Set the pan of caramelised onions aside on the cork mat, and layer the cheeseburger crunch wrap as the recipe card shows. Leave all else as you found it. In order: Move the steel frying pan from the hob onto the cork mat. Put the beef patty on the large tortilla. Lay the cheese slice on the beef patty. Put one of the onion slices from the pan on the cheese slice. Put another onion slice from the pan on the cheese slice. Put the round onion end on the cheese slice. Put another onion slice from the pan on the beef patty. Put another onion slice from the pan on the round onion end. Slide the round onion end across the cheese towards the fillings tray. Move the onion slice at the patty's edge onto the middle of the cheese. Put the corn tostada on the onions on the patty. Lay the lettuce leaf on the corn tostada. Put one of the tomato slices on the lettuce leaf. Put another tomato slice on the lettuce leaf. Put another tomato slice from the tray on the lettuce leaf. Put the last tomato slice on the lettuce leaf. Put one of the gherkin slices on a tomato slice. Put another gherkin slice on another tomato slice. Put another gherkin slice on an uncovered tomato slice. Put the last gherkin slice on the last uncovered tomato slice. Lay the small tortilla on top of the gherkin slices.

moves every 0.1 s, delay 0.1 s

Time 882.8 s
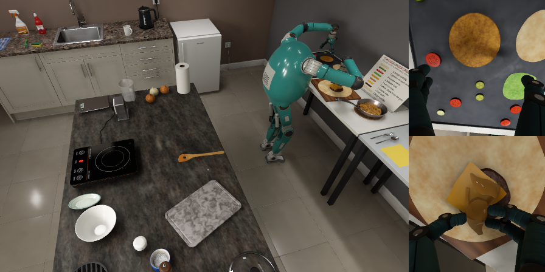C543 R786805735500600500587500451028t500477629i512523630m488519631e777755661 L805792868499600500536501407126t500584640i512418641m488417642e731734870

R500510500
R500503500
hold
hold
hold
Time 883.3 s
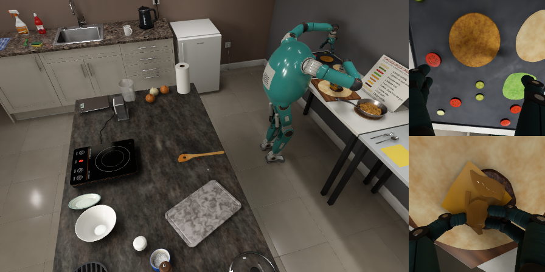C543 R786810735500600500587500451028t500477629i512523630m488519631e776757661 L805792868500600500536501407126t500584640i512418641m488417642e731734870

hold
Rt500501500m500499500
Rt500499500i500501500m500501500
Rt500497500i500502500m500502500
Rt500496500i500504500m500504500
Rt500495500i500505500m500505500
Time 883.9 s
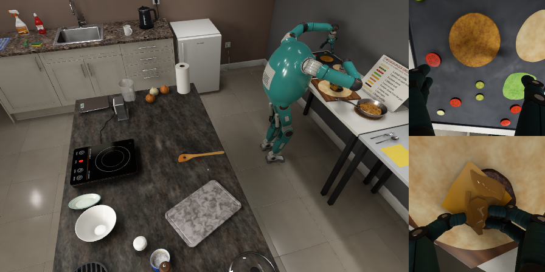C543 R786810735500600500587500451030t500475629i512525630m488521632e776757661 L805792868499600500536501407126t500584640i512418641m488417642e731734870

Rt500495500m500509499
Rm500507499
Rm500504499
Ri500500501
hold
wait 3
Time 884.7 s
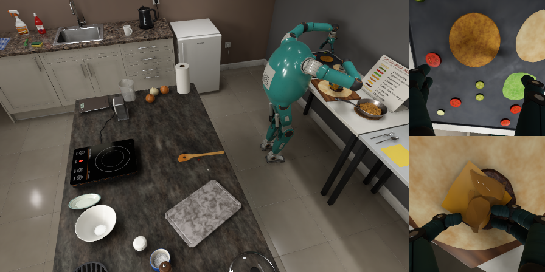C543 R786810735500600500587500451043t500469629i512529631m488529630e776757661 L805792868499600500536501407126t500584640i512418641m488417642e731734870

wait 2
R500498500
R500486500
R501474498
R505469490
R510470480
R517479466
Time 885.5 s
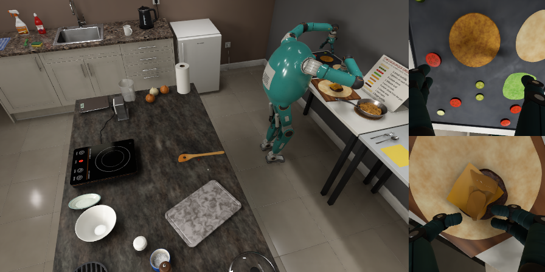C543 R787800733500600500587500451043t500469629i512529631m488529630e777752659 L805792868500600500536501407126t500584640i512418641m488417642e731734870

R523490455e485485464
R526495449
R527495449
R526497449
R526497449
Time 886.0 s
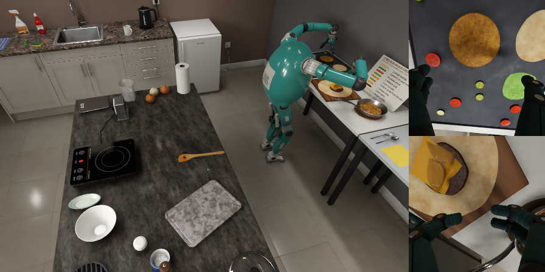C543 R799794709499600500587501451043t500469629i512529631m488529630e769745641 L805792867500600500536501407126t500584640i512418641m488417642e731734870

R526498449
R526498449
R526498450500500499500
R526499450
R527500449
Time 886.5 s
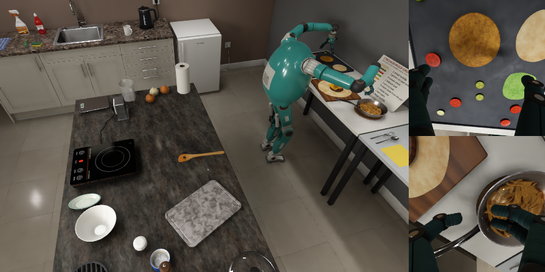C543 R813792681499600500587501451043t500469629i512529631m488529630e759740629 L805792868500600500536501407126t500584640i512418641m488417642e731734870

R526500451e495493495
R521500460
R515499471
R508499485
hold
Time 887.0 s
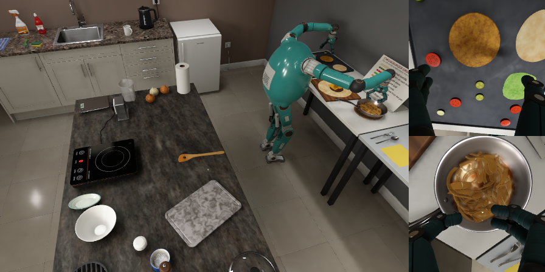C543 R826792656499600500587501451043t500469629i512529631m488529630e757738627 L805792868499600500536501407126t500584640i512418641m488417642e731734870

hold
hold
R505503501500511500500t500505500i500496500m500496500
R510505501500522500500t500513500i500488500m500488500
R515507502500532500500m500488500
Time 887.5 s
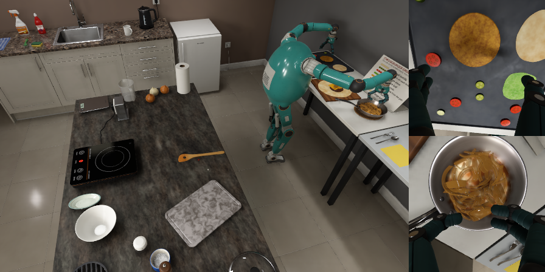C543 R827793656500600500581500442038t500472629i512527631m488527630e759739629 L805792868500600500536501407126t500584640i512418641m488417642e731734870

R518508502500539500500t500503499i500497499m500497499
R519510502500543500500t500497500i500497500m500498500
R520510502500544500500t500499500i500498500m500498500
R520509501500543500500t500502500i500497500
R519509501500540500500t500505500
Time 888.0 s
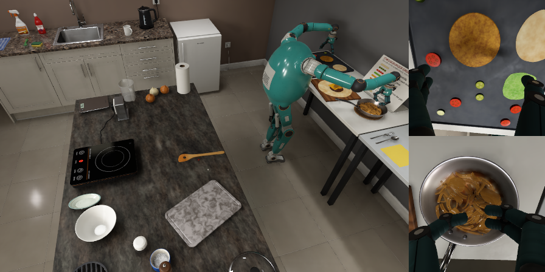C543 R838798657500600500518500402023t500478629i512518631m488518630e767743638 L805792868499600500536501407126t500584640i512418641m488417642e731734870

R515507502500533500500t500507497i500494498m500495498
R511505501500524500500t500502500i500499500m500499500
R506502500500513500500t500502499i500497499m500497499
Rt500499502i500502501m500501501
R500500500t500499501
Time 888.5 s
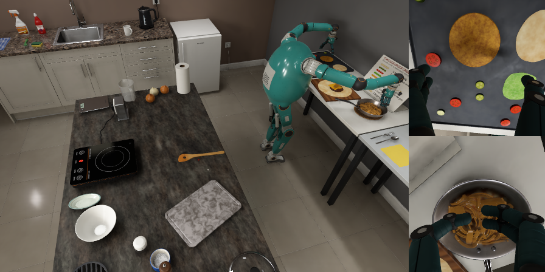C543 R844801657499600500472500404014t500483628i512514630m488515630e771745644 L805792868499600500536501407126t500584640i512418641m488417642e731734870

Rm500502501
R500502500t500499500i500502500
R499511499i500501500e499501499
R499521498500498500500
R500524498
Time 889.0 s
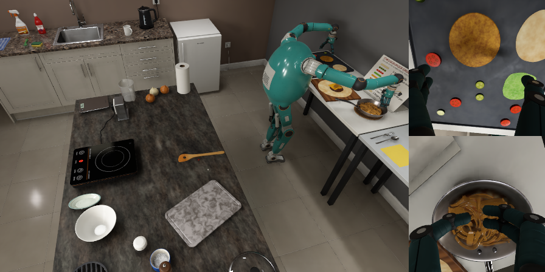C543 R843804657500600500473500404017t500482629i512517631m488516631e770746643 L805792868500600500536501407126t500584640i512418641m488417642e731734870

R500523500
R500517500
R500512500
R500507500
hold
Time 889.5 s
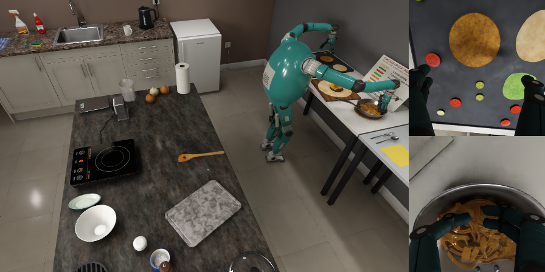C543 R843813657500600500474500403017t500482629i512517631m488516631e770750644 L805792868499600500536501407126t500584640i512418641m488417642e731734870

hold
hold
R500502500t500504500i500496500m500496500
R500503500t500505500i500495500
R500503500t500505500i500495500m500496501
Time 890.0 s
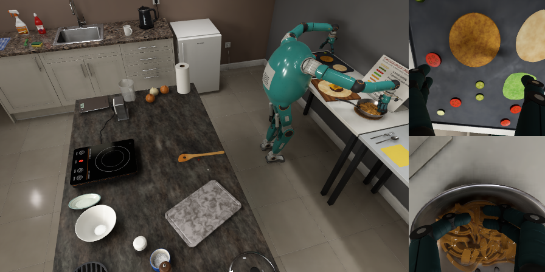C543 R843814657500600500474500403014t500484629i512515631m488514630e770750645 L805792868500600500536501407126t500584640i512418641m488417642e731734870

R500504500t500503501i500495500m500496501
Rt500503501i500495500m500496501
R500505499i500495500m500496501
Rt500498501i500499500m500501501
Rt500499500i500499499m500501500
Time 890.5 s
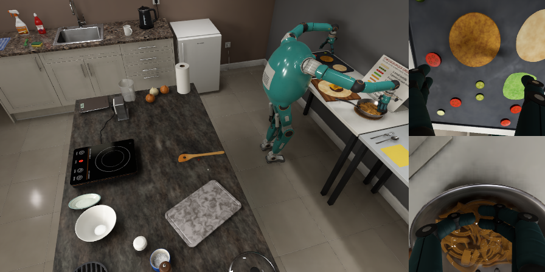C543 R843814657500600500474500403003t500489629i512509631m488509630e770750645 L805792868499600500536501407126t500584640i512418641m488417642e731734870

hold
Rt500501501i500498499m500500501
hold
hold
hold
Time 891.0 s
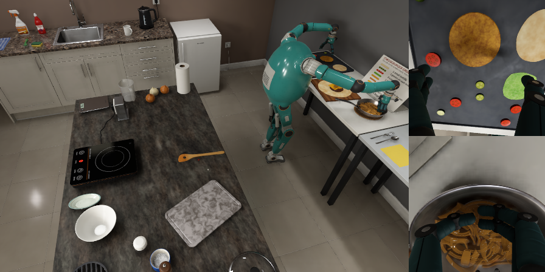C543 R843815657500600500474500403002t500489628i512509631m488508629e770751645 L805792868499600500536501407126t500584640i512418641m488417642e731734870

hold
hold
R500503500
R500502500t500499501
R500501500
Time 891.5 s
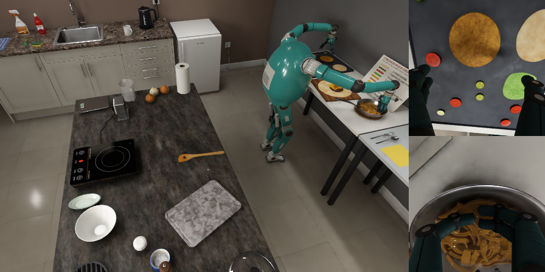C543 R844814657500600500474500403002t500490628i512509631m488509630e770751645 L805792868499600500536501407126t500584640i512418641m488417642e731734870

R500500500
R500499500
R500499500
R500498500
R500498500t500501500m500499500
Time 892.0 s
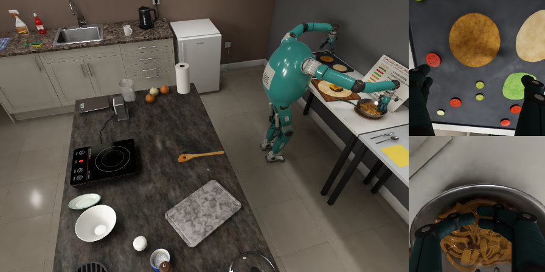C543 R843814657500600500474500403003t500489629i512508630m488509631e770750645 L805792868500600500536501407126t500584640i512418641m488417642e731734870

R500498500
R500497500
R500495500i500499500
R500493500
R499490500
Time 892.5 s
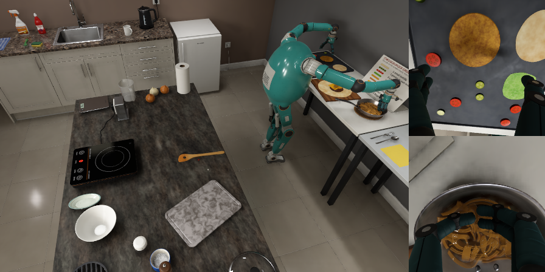C543 R844811657500600500474500403002t500489629i512507630m488508631e770749644 L805792868500600500536501407126t500584640i512418641m488417642e731734870

R499487500
R496480501
R493474502
R492471502
R492474502
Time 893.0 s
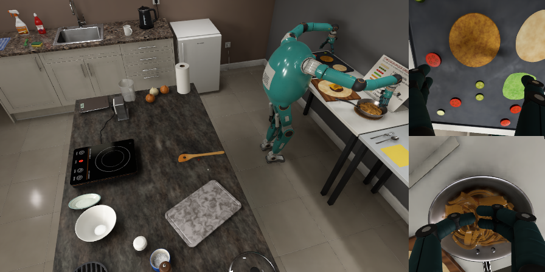C543 R842801657500600500474500403002t500489629i512507630m488508631e769745641 L805792868500600500536501407126t500584640i512418641m488417642e731734870

R495484501
hold
hold
hold
R490499512500495500500e496497493
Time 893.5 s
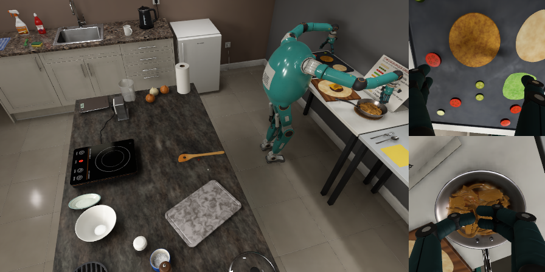C543 R840795658500600500474500403002t500489629i512507630m488508631e768742639 L805792868499600500536501407126t500584640i512418641m488417642e731734870

R480499526500490500500
R471498536500487500500
R466498543500484500500
R464499547500482501500
R464499548500482501500
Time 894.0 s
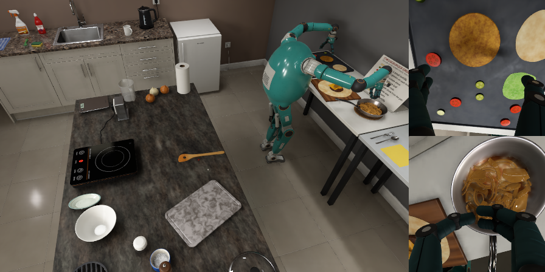C543 R826794675500600500497500400002t500489629i512507630m488508631e764742635 L805792868500600500536501407126t500584640i512418641m488417642e731734870

R465500547500483500500
R465501546500483501500
R464502547500482501500e509503513
R464502547500482501500
R465502547501482501500
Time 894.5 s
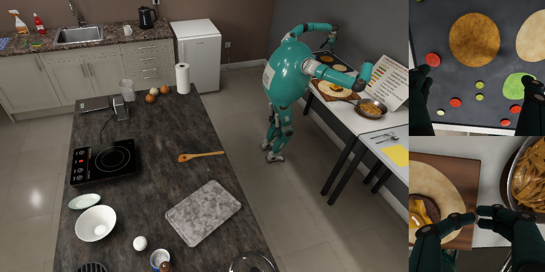C543 R807794702501600499531499405002t500489629i512507630m488508631e767745638 L805792868500600500536501407126t500584640i512418641m488417642e731734870

R465505547501482501500
R465504546500483500500
R466505544500484500500
R472504537500486500500m500499500
R479504527500490500500
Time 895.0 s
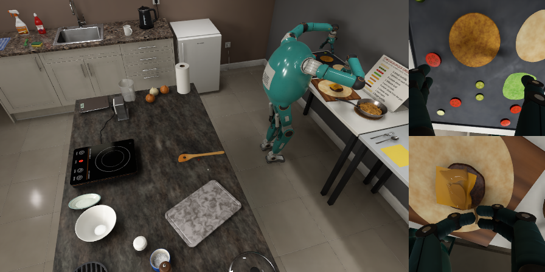C543 R787796727500600500560500420002t500489629i512507630m488508631e775749653 L805792868499600500536501407126t500584640i512418641m488417642e731734870

R489502515501494501500
hold
R500500499500500500500t500501500
hold
hold
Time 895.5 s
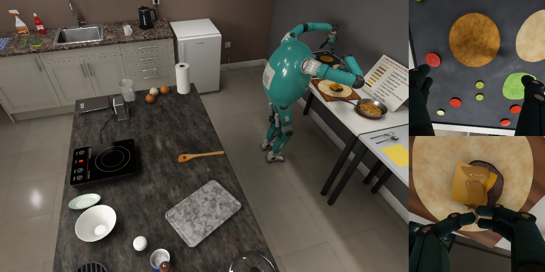C543 R783797732500600500565500424001t500489629i512507630m488508631e777751659 L805792868500600500536501407126t500584640i512418641m488417642e731734870

R501501502500491500500m500499499
R501502503500480500500i500499500
R501502505500469500500t500501499
R501502506500462500500m500499500
R501503507500458500500
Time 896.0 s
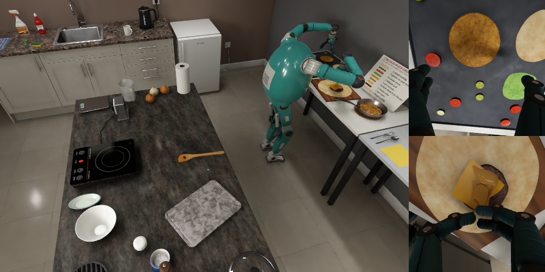C543 R784798734500600500591500459000t500490629i512506630m488507630e778751661 L805792868499600500536501407126t500584640i512418641m488417642e731734870

R501503507500456500500e503495505
R501503507500456500500
R501503506500456500500
R501503506500455501500
R501503507499455501500
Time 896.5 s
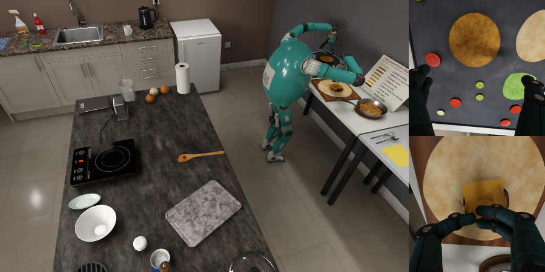C543 R784800738500600499591501541000t500490629i512506630m488507630e779749664 L805792868499600500536501407126t500584640i512418641m488417642e731734870

R501504508497456501500
R501504508494456502500
R501504508493457502500
R501504507494457502500
R500504507494456502500
